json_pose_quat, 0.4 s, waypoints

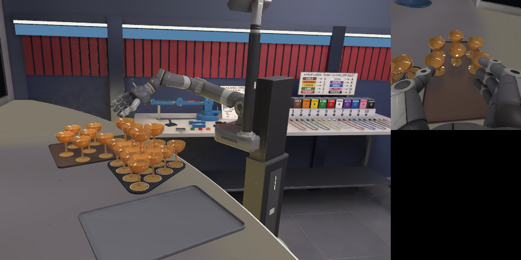R 411 591 200, 25 78 -58, 95 -31 0, 96, tips 0 -60 176, 30 58 178, 0 59 178, -30 58 178. Base. Camera -957 1402 575, 68 -67 -29, -69 -72 3
{"arm": {"position": [0.411, 0.591, 0.200], "rotation": [0.269, -0.718, -0.523, -0.371], "gripper": 0.096, "thumb": [0.000, -0.060, 0.176], "index": [0.030, 0.058, 0.178], "middle": [0.000, 0.059, 0.178], "ring": [-0.030, 0.058, 0.178]}, "base": [0.000, 0.000, 0.000]}

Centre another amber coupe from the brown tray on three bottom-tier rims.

{"arm": {"position": [0.531, 0.607, 0.160], "rotation": [0.264, -0.726, -0.512, -0.376], "gripper": 0.097, "thumb": [0.000, -0.061, 0.176]}}
